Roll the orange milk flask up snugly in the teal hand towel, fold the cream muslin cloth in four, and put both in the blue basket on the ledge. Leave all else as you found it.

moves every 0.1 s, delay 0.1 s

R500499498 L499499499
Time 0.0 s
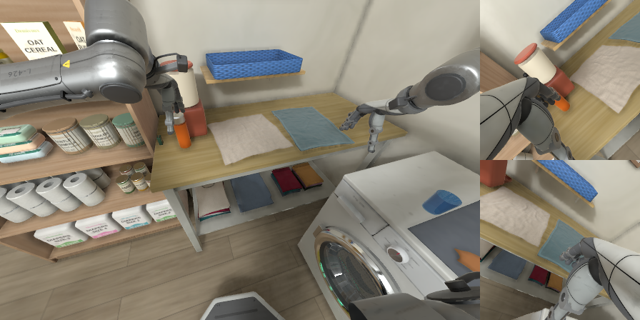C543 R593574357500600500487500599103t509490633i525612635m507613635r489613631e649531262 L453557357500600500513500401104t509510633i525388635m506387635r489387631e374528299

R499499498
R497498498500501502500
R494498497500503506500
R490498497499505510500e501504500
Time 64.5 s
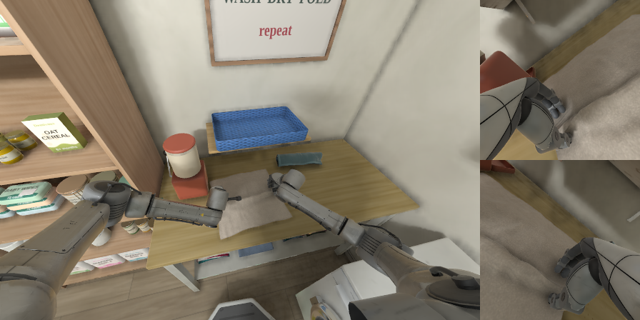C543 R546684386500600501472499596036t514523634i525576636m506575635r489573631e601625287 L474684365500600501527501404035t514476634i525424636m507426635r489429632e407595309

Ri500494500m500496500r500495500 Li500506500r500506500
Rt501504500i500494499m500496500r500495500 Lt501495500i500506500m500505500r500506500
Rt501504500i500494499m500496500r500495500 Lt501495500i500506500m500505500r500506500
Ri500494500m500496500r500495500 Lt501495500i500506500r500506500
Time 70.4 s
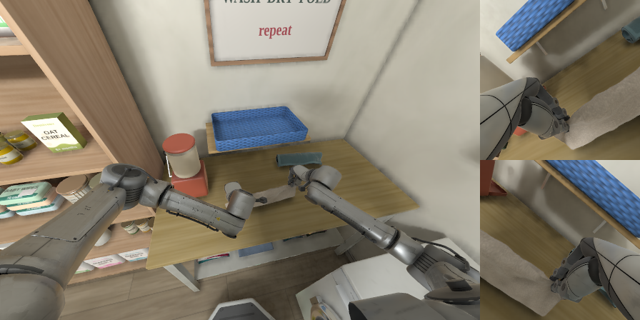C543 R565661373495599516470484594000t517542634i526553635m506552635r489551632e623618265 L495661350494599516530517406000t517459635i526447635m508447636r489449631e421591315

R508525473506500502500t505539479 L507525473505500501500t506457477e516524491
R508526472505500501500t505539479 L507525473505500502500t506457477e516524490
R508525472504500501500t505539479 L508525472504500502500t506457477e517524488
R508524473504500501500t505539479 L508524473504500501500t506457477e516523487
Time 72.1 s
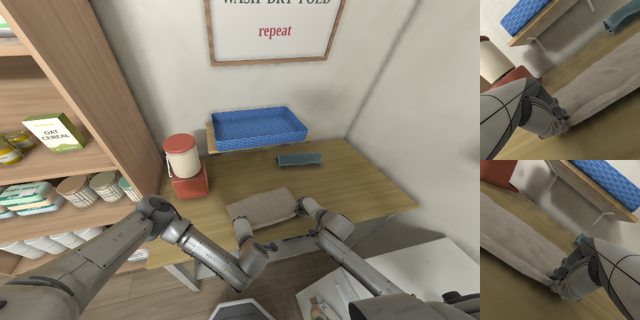C543 R572682352491596528471471591000t517542634i526553635m506552635r489551632e618627235 L502682329491596528529529409000t517459635i526447635m508447636r489449631e433609306

Rt505539479 L499500499t506457477
Rt505539479 Lt506457477
Rt505539479 Lt506457477
Rt504535482i493481490m500491495r499502500 Lt505462480i493519490m497511493r500498500
Rt502518492i497495496m500502498r499508500 Lt502480491i498503498m498500497r500491501
Rt499498499i499510500m500513500r500515500 Lt499502498i500489501m499489499r500486500
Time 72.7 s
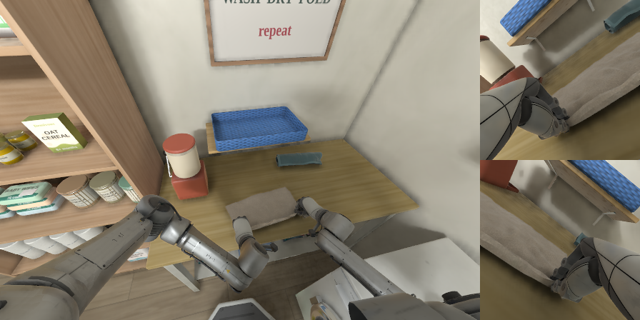C543 R572682352491596528471471591000t517542634i526553635m507553635r489552631e618627236 L501682329491596528529529409000t517458635i527447635m506447636r489448631e433609306

Rt498489501i499513500m499516501 Lt498511500i499487500m501485500r500484500
Rt498485501i499516499m500516501r500509499 Lt498515500i498484499m500484500
Rt498489501i499511500m500508501r500507500 Lt498512501i499490499m500491500r500494500
Rt499496500i500505500m500502500 Lt499504500i499496500m500497500
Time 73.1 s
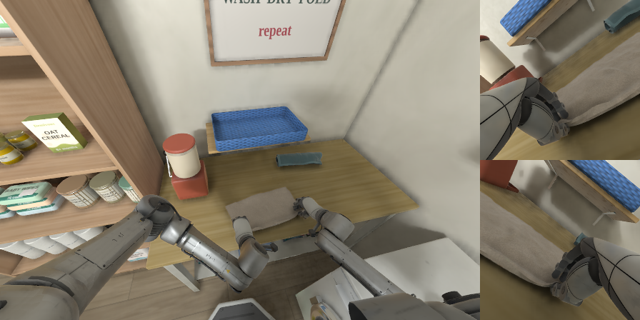C543 R572682352491596528471471591020t516532634i525568635m506570635r489566631e618627235 L501682329491596528529529409020t516467634i525432635m506431635r489431631e433609306

Rt500501500i500500501
R500497496t500499500i500501500m500501500r500503500 L500497496500502500500t500501500i500499500m500499500r500497500
R502494491500502500500i500501500 L502494490499505500500t500501500
R502488489499504501500t499496500i500503500m500503500r500504500 L505490489498509500500t500503500i500497500m500497500r500496500
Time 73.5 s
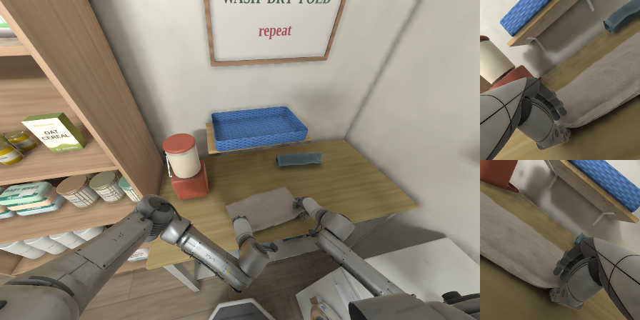C543 R572682351491596528471471591024t515531634i525571635m506571635r489571631e618627234 L502682328491596528527529408024t515470634i525429635m506429635r489429631e433609306

R498479491499505501500t499494500i500506500m500506500r500506500 L508486494497513500500t499506500i500494500m500494500r500494500
R492473499498507501500t499491500i500509500m500509500r500509500 L510484507496517500500t499508500i500491500m500491500r500492500e494472519
R484471510497509501500t498490500i500511500m500511500r500511500 L512483522495519500500t498510500i500489500m500489500r500490500e493463523
R479476513497511501500t498489500i500511500m500511500r500511500 L513483533495519500500t498511500i500489500m500489500r500489500e493459523
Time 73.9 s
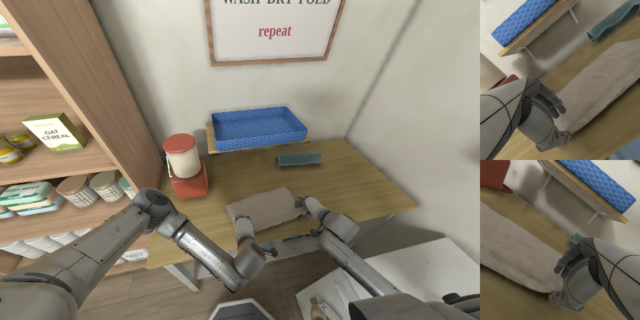C543 R571673350492596527480472594039t514523634i525578635m506579635r489579631e616629234 L506676329496597525508525404039t514476634i525422635m506422635r489421631e430599314

R478486506496513501500t499491500i500508500m500508500r500508500 L514482537495519500500t499509500i500492500m500491500r500491500e493459520
R479495497496514502500i500505500r500505500 L514482536496520500500i500495500m500495500e493460518
R480498493496514502500m500502500 L515481534496520499500e494462515
R481501491496515502500e464519502 L514481535495519499500e495464513
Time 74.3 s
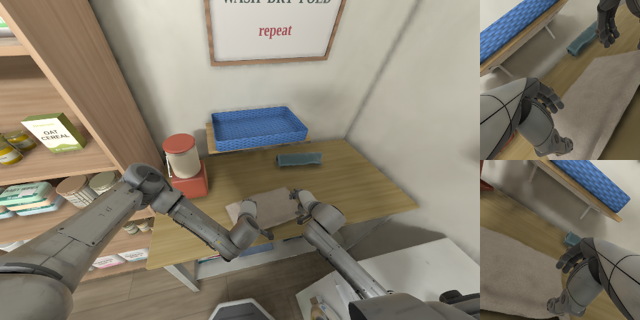C543 R562668351494597522498478597058t512513634i525588635m506588635r489589631e602637236 L512670343501598519481518404058t513486634i525412635m507412635r489411631e428582320

R481501492496515501500 L514481536495519500500e498465511
R480502493496514501500 L514482537495520500500e500468509
R480502494496514502500 L515482537496520499500e504470508
R481502493495515502500 L514483536496519499500
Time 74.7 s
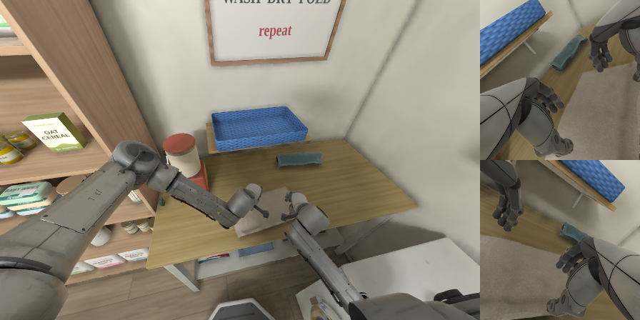C543 R555669348495598518520483597059t512513634i525589635m506589635r489589631e587644237 L519663358504599510454511412059t512487634i525412635m507411635r489411631e429569325

R481502493495515501500 L514484534495519500500
R481501493496514501500e467507508 L513488529495519499500
R481502493496514502500e478504511 L510497522496520499500
R481502493496514502500e485502515 L506508513496519499500
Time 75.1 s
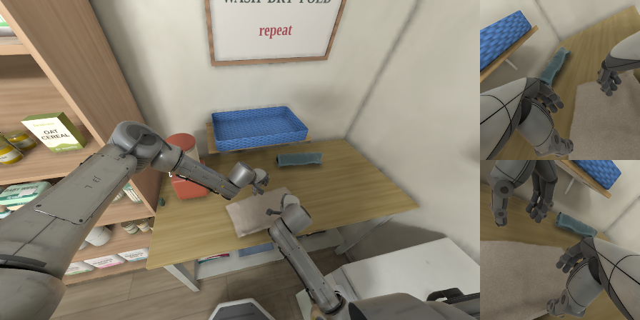C543 R546671345495599512543491590059t512513634i525589635m506589635r489589631e574647239 L526658371506600501429505430059t512487634i525412635m507411635r489411631e436559327

R481502493496514502500e487502518 L503517504496519500500
R482501493496514502500e488501518 L501522499496518500500
R485501494496512501500e492500518 L500524496496518500500
R487501495496510501500e495499517 L500521495497515500500
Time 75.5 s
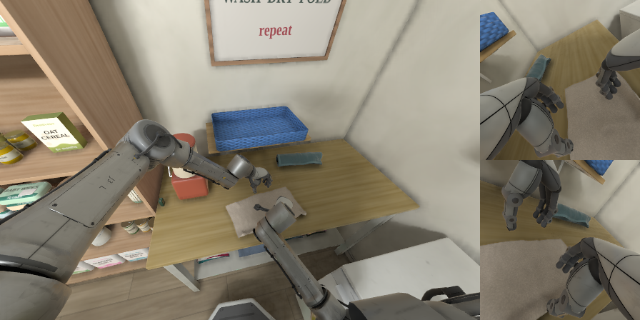C543 R540671342495600508558497581059t512513634i525589635m506589635r489589631e569648245 L527666372506600494414502449059t512487634i525412635m507411635r489411631e445562326

R490501496497507501500e496500514 L500516496498511500500
R494499497498504501500e497500509 L500509496498507500500
R497499498e499500506
hold
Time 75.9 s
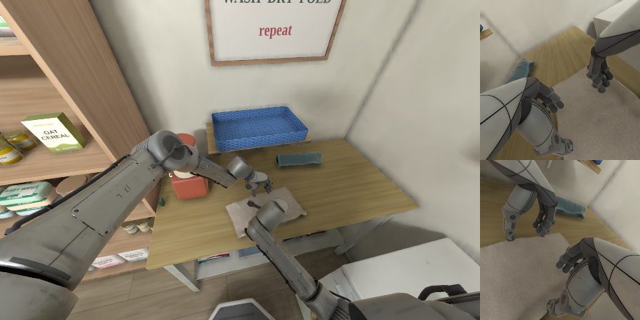C543 R537672341494600505566500576059t512513634i525589635m506589635r489589631e568648248 L527672371504599489408500462059t512487634i525412635m507411635r489411631e450566325

L499499499
hold
hold
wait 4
R499506502502500500500e510498505 L498506498500500499500
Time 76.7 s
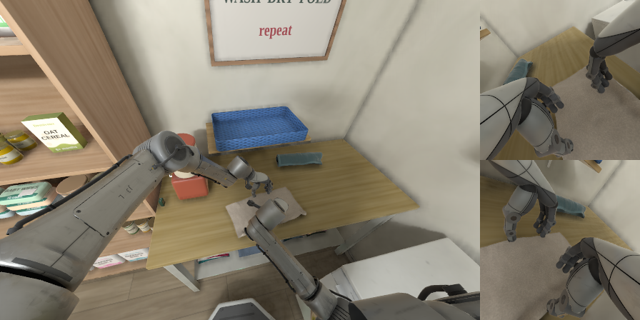C543 R537672341494600505565500576059t512513634i525589635m506589635r489589631e568648248 L527672371504599489408500462059t512487634i525412635m507411635r489411631e450566325

R498514504503499501500e519497507 L497514497500500498500
R499519504503498501500e517497503 L497519497501499498500
R499520503503498501500e510499498 L498520497501499498500
R498517501 L498517497
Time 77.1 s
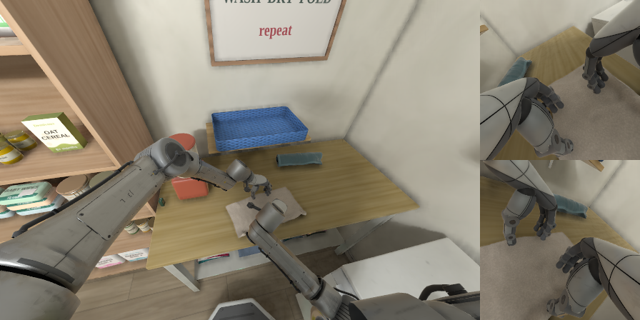C543 R536678343493599508564498577059t512513634i525589635m506589635r489589631e574647249 L526678370506599490408502461059t512487634i525412635m507411635r489411631e448575323

R499514500 L499513497
R499510499 L499510498
R500509499501500500500 L500509498
hold
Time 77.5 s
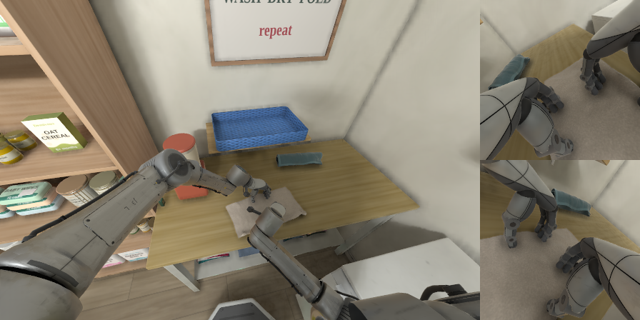C543 R536684344492599510564497577059t512513634i525589635m506589635r489589631e575647248 L526684371507599490408502461059t512487634i525412635m507411635r489411631e450579322

L499505499
R500506500 Lt500501500
hold
R499505499
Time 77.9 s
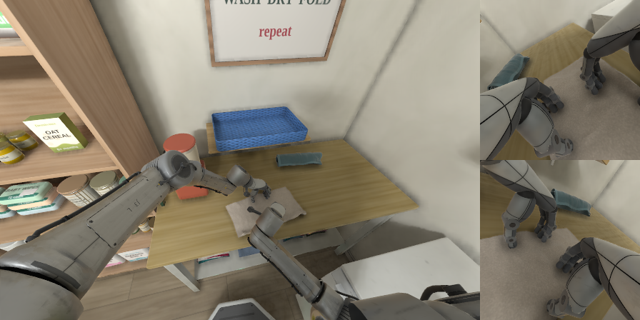C543 R536684345492599509564498577059t512513634i525589635m506589635r489589631e575647249 L526684371506599490408502461059t513487634i525412635m507411635r489411631e451579323

R499504499 L499503499
R499502499t500502500i500498500m500498500r500498500 L499502499t500498500i500502500m500501500r500502500
Rt501505500i500495500m500495500r500495500 Lt501495500i500505500m500505500r500505500
hold
R500502499i500495500m500495500r500495500 Li500505500r500505500
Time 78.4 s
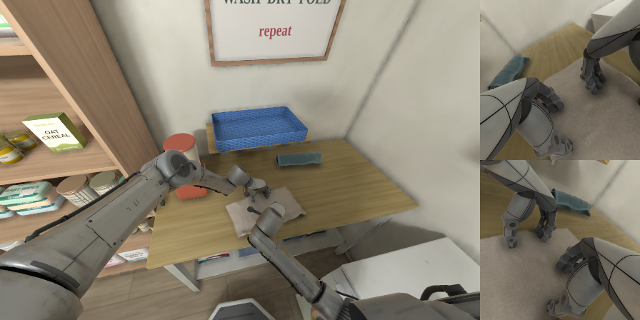C543 R536684344492599509563498577056t513514634i525586635m507587635r489586631e575647249 L526684371506599490408502461056t513486634i525415635m507413635r489414631e450579322

Rt501505500i500495500m500495500r500495500 Li500505500m500504500r500505500
Ri500495500r500495500 L500501499t501495500m500504500r500505500
Ri500495500m500496500r500495500 Li500504500m500504500r500505500
Rt501505500i500495500m500496500r500495500 Li500504500m500504500r500505500
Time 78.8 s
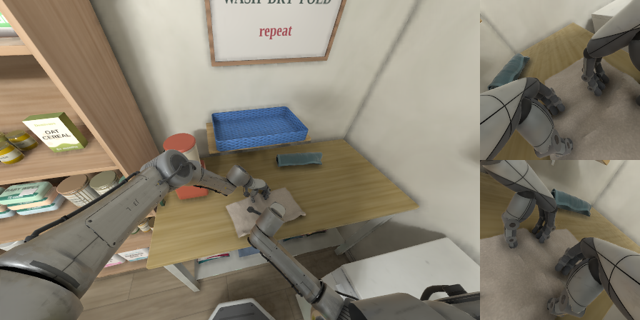C543 R536684344492599509563498577049t513515634i525580635m507582635r489580631e575647248 L526684371506599490408502461048t513484634i525420635m507419635r489420631e450579322

Ri500496500m500496500r500495500 Lt501495500i500504500m500504500r500505500
Rt501505500i500496500m500496500r500495500 Li500504500m500504500r500505500
Rt501505500i500496500m500496500r500495500 Li500504500m500504500r500505500
Rt501505500i500496500m500496500r500495500 Lt501495500i500504500m500504500r500505500
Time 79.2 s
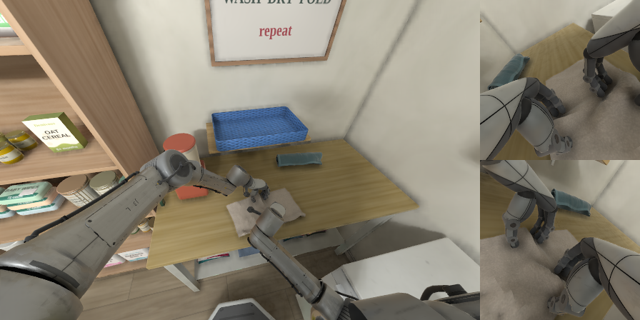C543 R536684344492599510563498577042t513517634i525574635m507578635r489574631e575647248 L526684371507599490408502461042t513482634i525425635m507423635r489426631e450579322

Rt501505500i500496500m500496500r500495500 Li500504500m500504500r500505500
Rt501505500i500496500m500496500r500495500 Lt501495500i500504500m500504500r500505500
Rt501505500i500496500m500496500r500495500 Lt501495500i500504500m500504500r500505500
Rt501506500i500495500m500496500r500495500 Lt501495500i500504500m500504500r500505500
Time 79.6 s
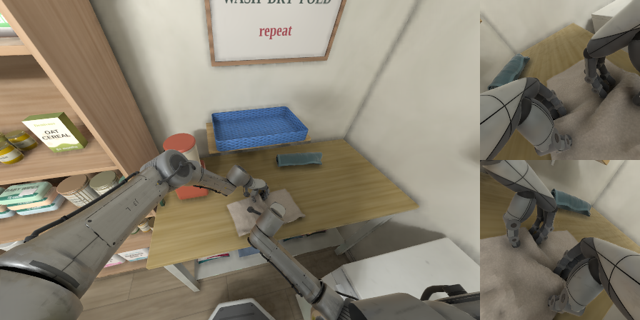C543 R536684344492599510563498577035t514520634i525569635m507574635r489568631e575647248 L526684371507599490408502461034t514479634i525430635m507428635r489432631e450579322

Ri500495500m500496500r500495500 Lt501495500i500504500m500504500r500505500
Rt501506500i500495500m500496500r500495500 Lt501495500i500505500m500504500r500505500
Rt501506500i500495500m500496500r500495500 Lt501495500i500505500m500504500r500505500
Rt501506500i500495500m500496500r500495500 Lt501495500i500505500m500504500r500505500
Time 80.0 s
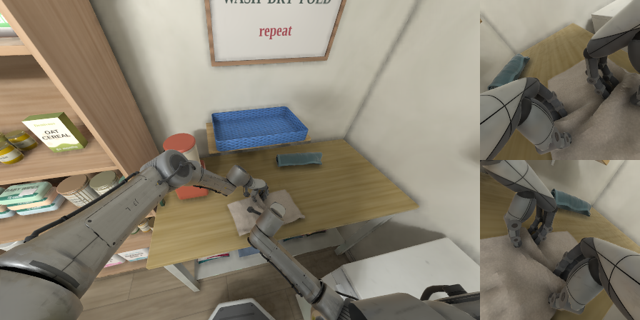C543 R536684344492599510563498577026t514524634i525564635m507569635r489562632e575647248 L526684371507599490408502461026t514476634i525435635m507433635r489438631e450579322

Rt501506500i500495500m500496500r500494500 Lt501495500i500505500m500504500r500505500
Rt501506500i500495500m500496500r500494500 Lt501494500i500505500m500505500r500506500
Rt501506500i500495500m500496501r500494500 Lt501494500i500505500m500505500r500506500
Rt501507500i500494500m500496501r500495500 Lt501494500i500505500m500505500r500505500
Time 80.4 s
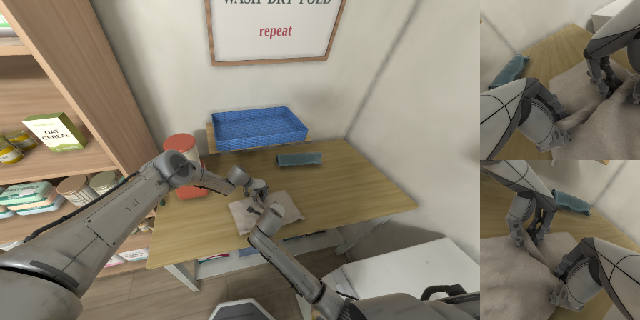C543 R536684344492599510563498577016t515529634i525558636m507564635r489555632e575647248 L526684371507599490408502461016t515471634i525441636m507438635r489445632e450579322

Rt501506500i500494499m500496500 Lt501494500i500505500m500505500
Rt501506500m500495500 Lt501494500i500506499m500505500
R500502499500500500500t501506500m500495500 Lt501494500m500505500
Rt501506500 Lt501494500m500505500
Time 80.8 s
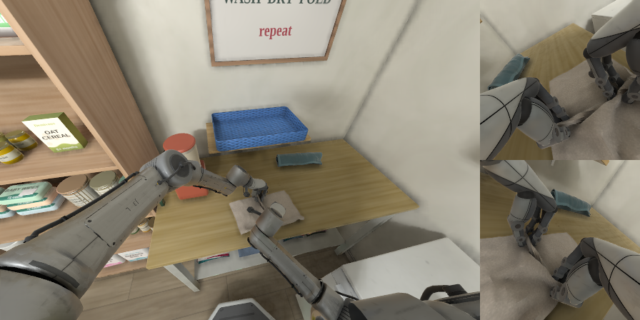C543 R536684344492599510563497577005t516534635i525553635m507559635r489551632e575647248 L526684371507599490408502461004t516466634i525447635m507444635r489448632e450579322

Rt501507500m500495500 Lt501494500m500505500
Rt501508499m500495500 Lt501491498i499504498m500502499
Rt500503499m500495500 Lt503476492i496512495m499506497
Rt501511497i498494498m499498499 Lt505463483i494520490m499510494
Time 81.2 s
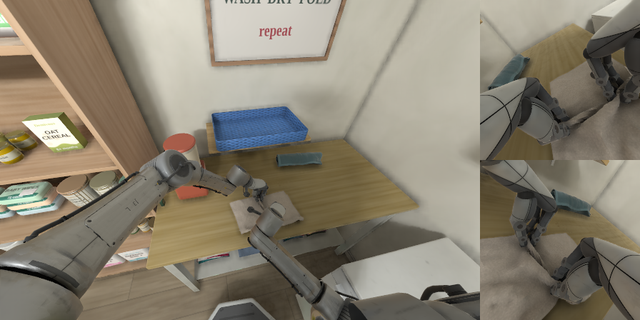C543 R536683344492599510563497577001t516537635i526554636m507555636r489551632e575647248 L526684371507599490408503461000t516464635i525447635m507447636r489448632e450579322

Rt503526491i496486494m499494497 Lt505460480i493523488m499512493
Rt505539482i494479490m499491494 L499502499t505460480
Rt506542479i492478489m499489494 Lt505460480
Rt506542479 Lt505462481m502508496
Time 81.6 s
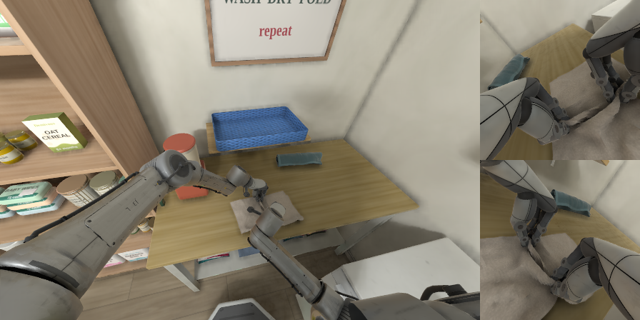C543 R536684344492599510563497577000t517539635i526553635m507555635r489551632e575647248 L526684371507599490408503461000t517460634i526447635m503451633r489450631e450579322

Rt506541479i493477488 Lt505462481
Rt506541479m499488494 Lt505462481
Rt506541479 Lt505462481
Rt506541479 Lt505462481
R500501499t506541479 L499500499t505462481
R500496499t506541479 L499495499t505462481
R500489499499500500500t506541479 L500488499t505462481
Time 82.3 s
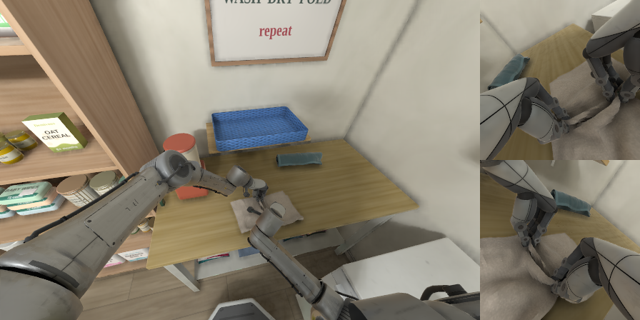C543 R536683344492599510563497577000t517540635i525553636m506555635r489551632e575647248 L526684370507599490408503461000t517460634i526447636m503452633r489450631e450579322

R499480499499500501500t506541479 L500479498499500501500t505462481
R499475499499500501500t505541479e499499510 L500474497t505462481
R499476500499500501500t505541479e500498511 L499476498499500502500t505462481
R499481500t505541479 L499482498t505463481
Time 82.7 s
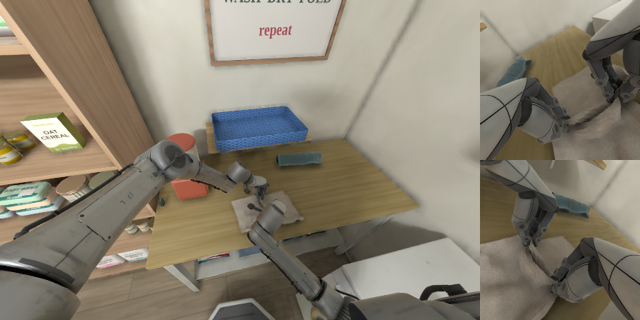C543 R536675344491599508563499577000t517540635i525553636m506555635r489551632e574647250 L526675370505599489408501461000t517459634i526446636m503451634r489450631e448569325

R499490500t505541479 L500490498t505463481
Rt505541479 Lt505463481
R499499499t505541479 L499498499t505463481
Rt505541479 Lt505463481
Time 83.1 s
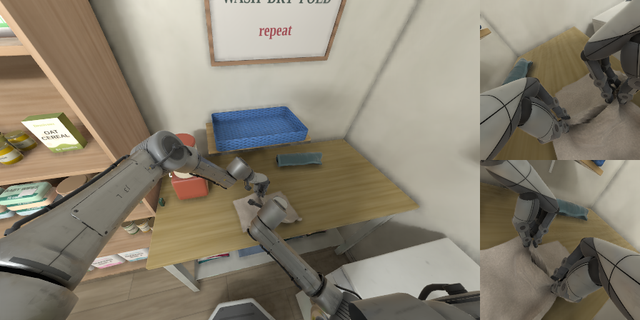C543 R536672344491599508563500577000t517540635i525553636m506555635r489551632e574647251 L526672370505599489408500461000t517460634i526446636m503451634r489450631e449566325

Rt505541479 Lt505463481
Rt505541479 Lt505463481
R500494499t505541479 L499495498t505463481
R500485499t505541479 L499487498t505463481
R499473499t505541479 L499475499t505463481
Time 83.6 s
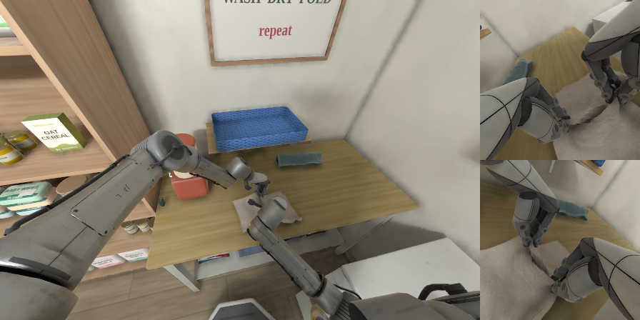C543 R536671344491599508563500577000t517540635i525553636m506555635r489551632e573647252 L526671370505599489408500461000t517460634i526446636m503451634r489450631e448564325

R498462499t505541479e495499518 L499464499t505463481
R497455503501497499500t505541479 L496457501501499499500t505463481
R496453508502493498500t505541479 L491454503501496498500t505463481
R495454514504489496500t505541479 L485455507502492496500t505463481
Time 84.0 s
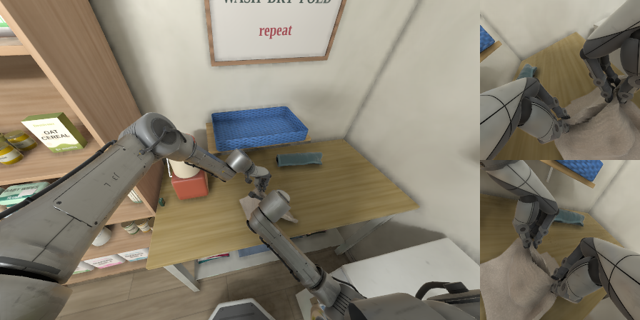C543 R535655345491599509561498579000t517540635i525553636m506555635r489551632e572646260 L526656370506599490409501460000t517460634i526446636m503451634r489450631e443550327

R493457519505486495500t505541479e508489538 L480457511504489494500t505463481
R492459523506484495500t505541479 L476460513505487494500t505463481
R492460523507483495500t505541479 L475460512505487494500t505463481
R493459522508483496500t505541479 L477459510506486493500t505463481
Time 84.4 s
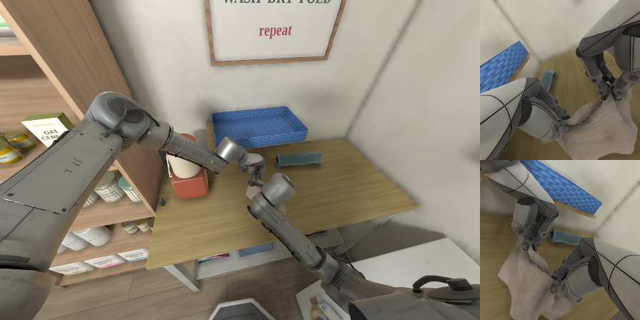C543 R533637354495599515543489590000t517540635i525553636m506555635r489551632e576641275 L518638376514599497417511445000t517459634i526446636m503451634r489450631e424543326

R493459521508483497500t505541479 L478459509506486493500t505463481
R493458521508483497500t505540479e514482532 L479458508506485494500t505463481
R493458521509483497500t505540479e516480531 L480457506507485495500t505463481e469494489
R494457520509483498500t505540479e515479529 L482456505508486495500t505463481e473492489
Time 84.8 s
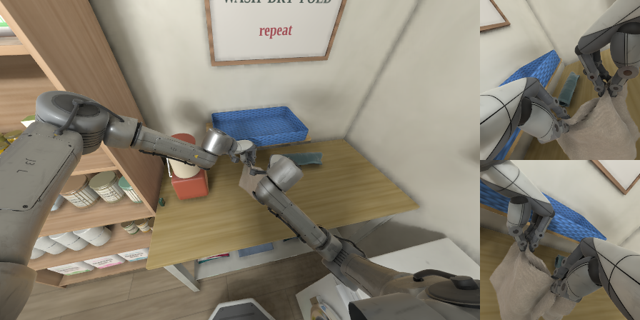C543 R531621364496597525519477595000t517540635i525553636m506555635r489551632e581634288 L510621380522597510431523431000t517459634i527446636m503451634r489450631e407541321

R494456519509483499500t505540479 L483456504508486495500t505463481m502508495
R493455519509483499500t505540479 L484456503507486495500t505463481
R493454519509483500500t505540479 L485455501507485496500t505463481
R493454518509483500500t505540479 L487454500508485497500t505463481m499510495e490483493
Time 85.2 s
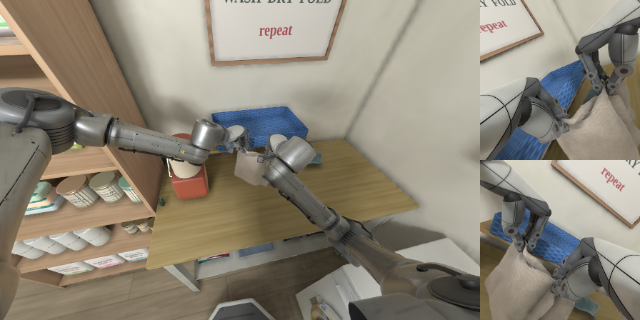C543 R527600374490593536492463593000t517540635i525554636m506555635r489551632e586625299 L502600383525593527451537421000t517459634i527446636m506450634r489449632e398537317

R494455517509483501500t505540479 L489454499508486497500t505463481e494480494
R494454517509483502500t505540479 L490454498508486498500t505463481m498511494e498479495
R494453516508484502500t505540479 L491454497508486498500t505463481e501478496
R494454515508484503500t505540479 L492455496508486499500t505463481e504478497
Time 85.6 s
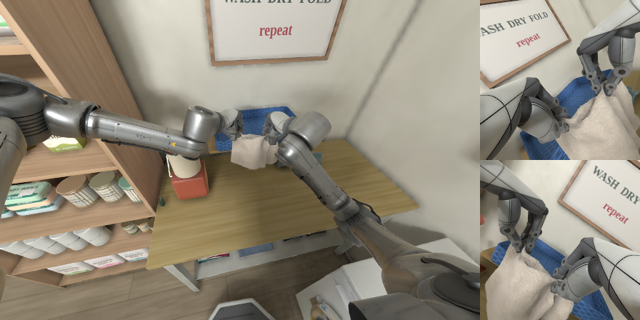C543 R524583381481589542473454585000t517540635i525554636m506555635r489551632e591614308 L498583384522588541468546418000t517459634i527446636m508449635r489449632e396527314

R493456514508485503500t505540479 L493456496508486499500t505463481e507477498
R494462511507487503500t505540479 L495462496507488500500t505463481e508481499
R495469508506490503500t505540479 L496470496506491500500t505463481e508485499
R497481505504493502500t505540479 L498481497503495500500t505463481e506492500
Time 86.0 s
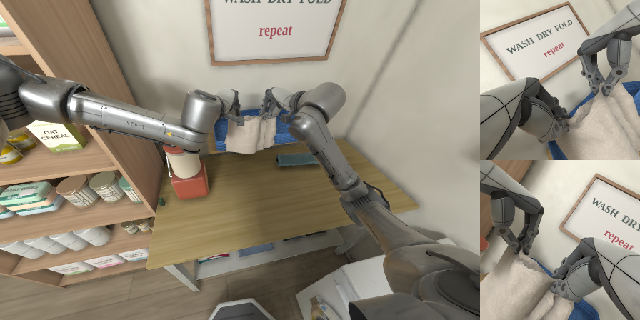C543 R521566387469583546459445573000t517541635i525554636m506555635r489551632e594605315 L495566383515583553483555418000t517458634i527446636m506449635r489449632e398519313

R499491502t505540479 L498492498501497500500t505463481e503495500
Rt505540479 Lt505463481
R499500498t505540479 Lt505463481
Rt505540479 Lt505463481
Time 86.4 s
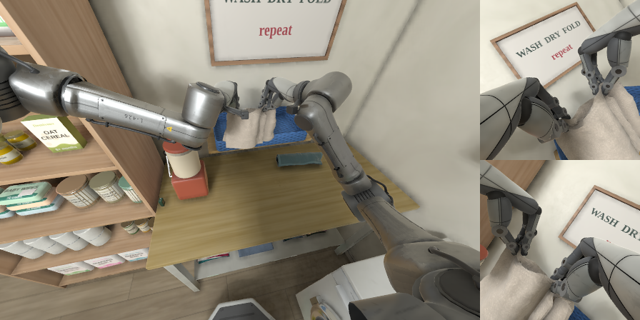C543 R521563388466582547456443569000t517541635i525554636m506555635r489551632e594604315 L494563383513582555486557419000t517458634i527446636m506449635r489449632e399517313

Rt505540479 Lt505463481
Rt505540479 Lt505463481
Rt505540479 Lt505463481
Rt505540479 Lt505463481
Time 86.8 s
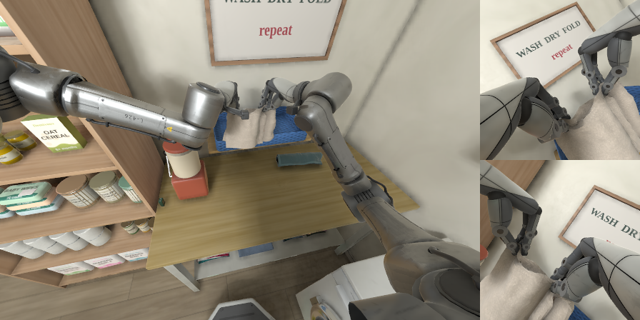C543 R521563388466582547456443569000t517541635i525554636m506555635r489551632e594604315 L494563383513582555486557419000t517458634i527446636m506449635r489449632e399517313

Rt505540479 Lt505463481
Rt505540479 Lt505463481
Rt505540479 Lt505463481
Rt505540479 Lt505463481
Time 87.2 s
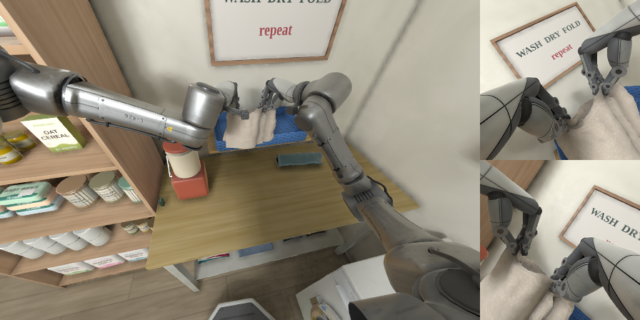C543 R521563388466582547457443569000t517541635i525554636m506555635r489551632e594604315 L494563383513582555486557419000t517458634i527446636m506449635r489449632e399517313

Rt505540479 Lt505463481
R499499499t505540479 L499498499t505463481
R497498506t505540479 L497498505501500500500t505463481
R495498514t505540479 L495498514t505463481
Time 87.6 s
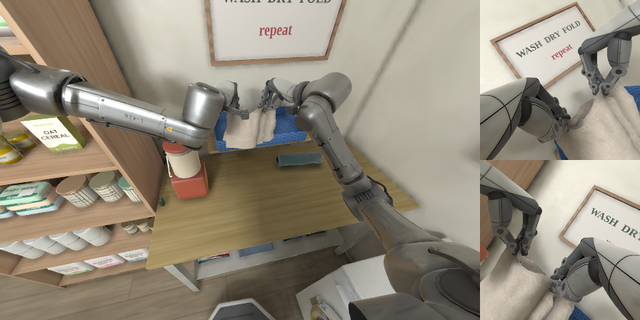C543 R521563388466582547457443569000t517541635i525554636m506555635r489551632e594604315 L494563383513582555486557419000t517458634i527446636m506449635r489449632e399518313

R491498525t505540479 L491498526t505463481
R489498535t505540479 L488498535t505463481e499506502
R488497540t505540479 L486497539t505463481e502506503
R488496541t505540479 L486497540t505463481e503508504
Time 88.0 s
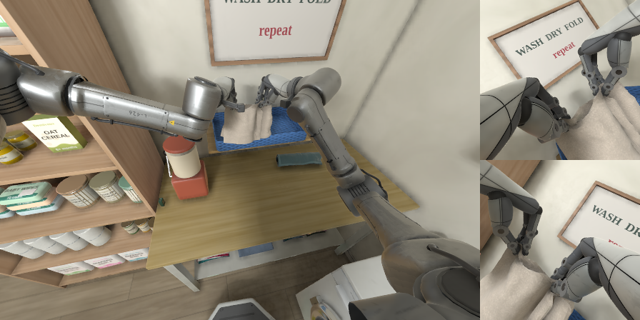C543 R517563401466582546456443570000t517541635i525554636m506555635r489551632e588599321 L491562395513582556486557419000t517458634i527446636m506449635r489449632e399520313

R488496540t505540479 L486496540t505463481e504510505
R488495540502501501500t505540479 L486496541501501499500t505463481e506510506
R487496540t505540479 L486496541t505463481e509510507
R487497541t505540479 L486496541502500500500t505463481e513511509
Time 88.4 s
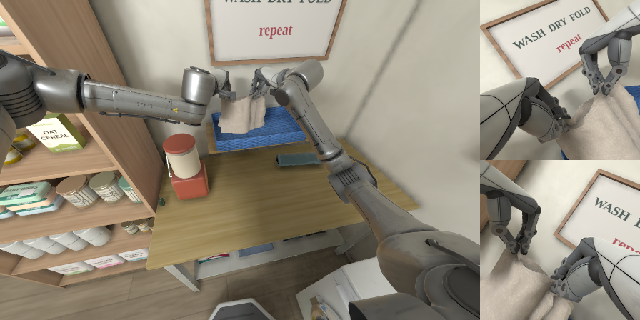C543 R512561420466582547457442570000t517541635i525554636m506555635r489551632e580593327 L485561415514582556486557419000t517458634i527446636m506449635r489449632e401522315

R488496541t505540479 L486496541t505463481e515513510
R488496541t505540479 L486496541t505463481e517513510
R489499541t505540479 L486499540t505463481e520515511
R489504540t505540479 L487503540t505463481e524517512
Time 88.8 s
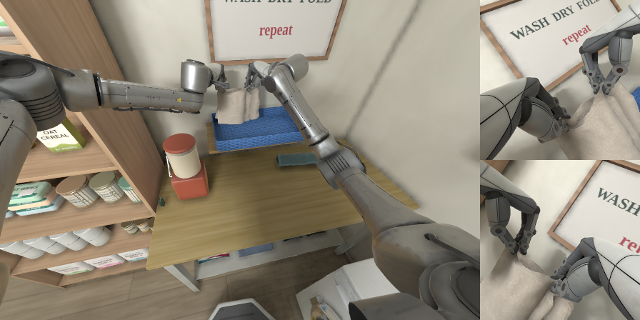C543 R507561436466582546457443570000t517541635i525554636m506555635r489551632e571583334 L480560431513582556486558420000t517458634i527446636m506449635r489449632e408526318

R491512538t505540479 L489512538t505463481e527524513
R492520535t505540479 L491520535t505463481e530531514
R494528530t505540479 L493528530t505463481e531539514
R495531524t505540479 L494532525t505463481e530542511
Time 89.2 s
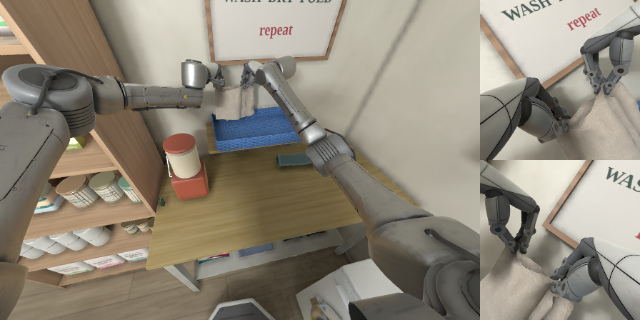C543 R504567452466582547457442569000t517541635i525554636m506555635r489551632e562575337 L476567447514582556486558420000t517458634i527446636m506449635r489449632e418535323

R498536510t505540479 L497536511t505463481e519541507
R500537494t505540479 L500538494t505463481
R503537478500500499500t505540479 L503537479500500500500t505463481
R505531469499500499500t505540479 L505531470498500500500t505463481
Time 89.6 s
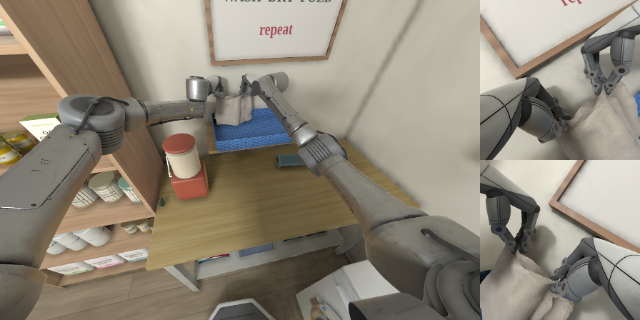C544 R503583455466581547457442569000t517541635i525554636m506555635r489551632e562584333 L475583450513581556486558420000t517458634i527446636m506449635r489449632e418549323

R506529466495500496500t505540479 L506529466494500501500t505463481e487503497
R506528467490500494500t505540479 L506528466489500502500t505463481e493488499
R505528468487500492500t505540479 L507528468485500502500t505463481e500480500
R505529468485500491500t505540479 L507529469483500503500t505463481e506478501
